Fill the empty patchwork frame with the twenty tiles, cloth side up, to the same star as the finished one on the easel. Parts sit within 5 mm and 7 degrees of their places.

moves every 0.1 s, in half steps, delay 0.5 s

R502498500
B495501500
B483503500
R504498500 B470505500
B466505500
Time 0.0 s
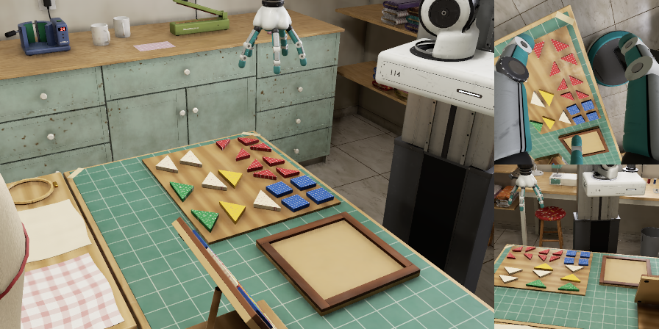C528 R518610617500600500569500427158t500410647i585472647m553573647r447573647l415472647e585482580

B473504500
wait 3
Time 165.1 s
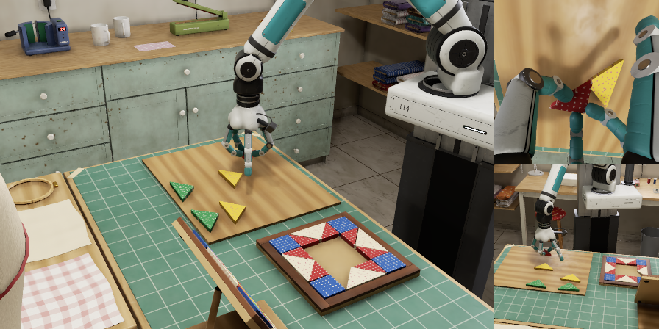C528 R504664567500600500404500529025t500479632i602467638m512516633r488516632l400468639e568522569

R553498378
R553498376
R553498376
R553498376
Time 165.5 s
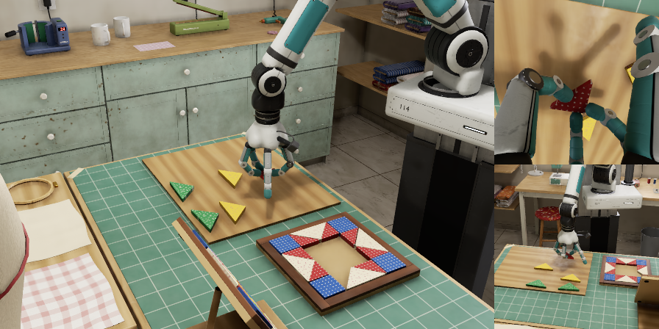C528 R515664540500600501404500529025t500479632i602467638m512516633r488516632l400468639e573519555

R553498378498498498500
R551498378
R551500376
R551502378
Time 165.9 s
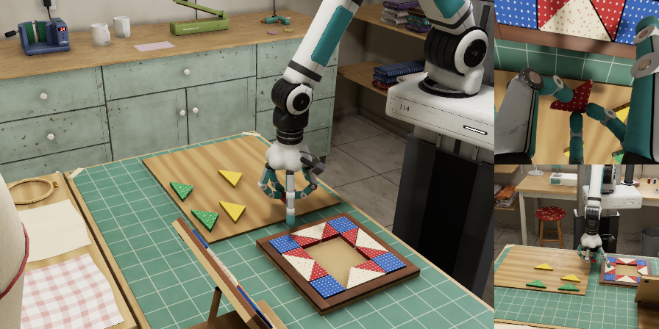C528 R527664513500600501404499529025t500479632i602467638m512516633r488516632l400468639e579519543

R549512386
R543522400
R529526430
R516524462
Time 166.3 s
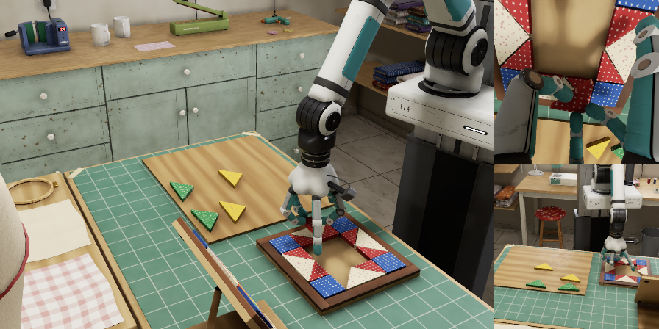C528 R537664490500600501404500529025t500479632i602467638m512516633r488516632l400468639e583520533

R506514488
hold
R500496502
hold
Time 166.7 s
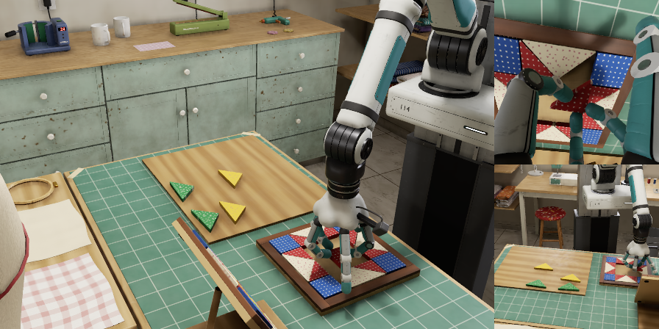C528 R547668465500600501404500529025t500479632i602467638m512516633r488516632l400468639e587528518

hold
hold
R498498504
R496498506
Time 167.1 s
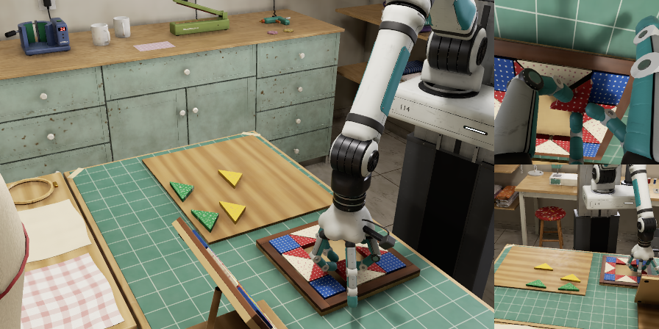C528 R548670463500600500404500529025t500479632i602467638m512516633r488516632l400468639e587530516

hold
hold
hold
R500506502500498502500t500502498m500499499r501500500
R502512502l498499499
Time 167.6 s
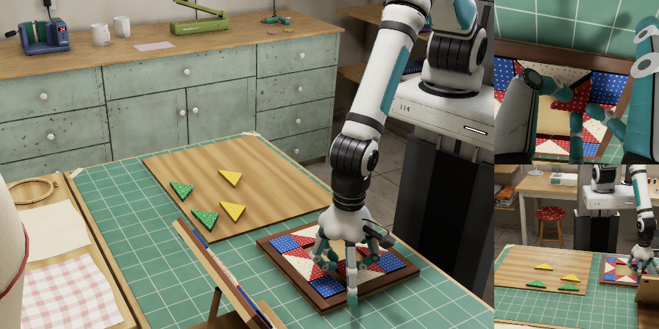C528 R548670463500600500404500529025t500479632i602467638m512516633r488516632l400468639e587530516

R502516502t500501499i501500499l497499498
R500514502i503499498r500499500l496499497
R500510500i504499497m499499500l496499497
R502504498i504499497l496499497
R502504496l497499498
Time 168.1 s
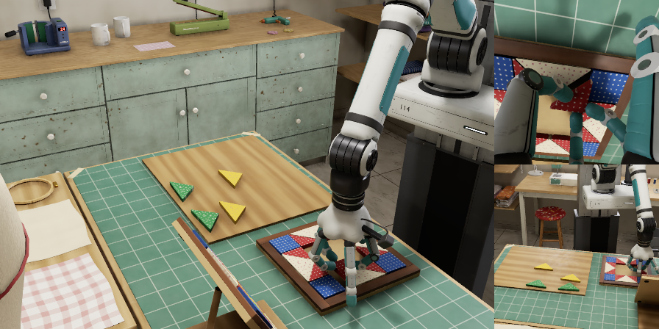C528 R548671463500600500404500528025t500479632i602467638m512516633r488517633l400468639e587531516

R500504496t500499500i502499498l498499498
Ri502499498l498499498
Rr501499499
Rt500501500
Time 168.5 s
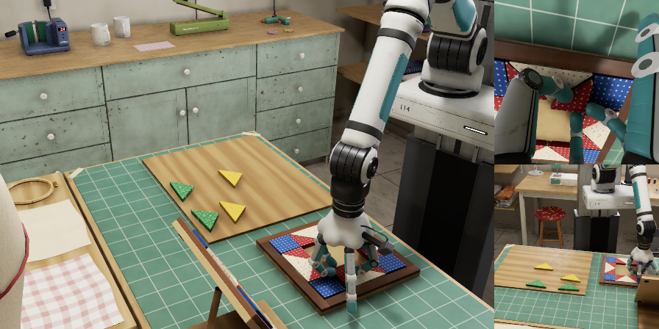C528 R548674462500600500404500528025t500479632i605466636m512516633r487517633l395466636e586532515

Ri501500499
Rt500501501i505498496m498499500r501499500l495498496
Rt500496501m502504500r498504500
Rt500493500m505507500r495507500
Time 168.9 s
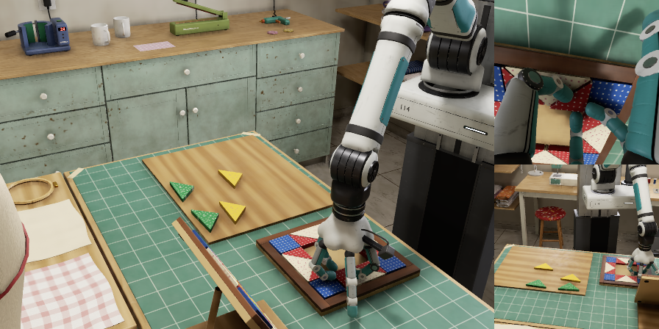C528 R548675461500600500404500528025t500479632i607465634m512515633r488516633l393465634e586533514

R500496502t500490500i501500499m507510500r493509500
R500494502r495507500
R500486502
R502472504
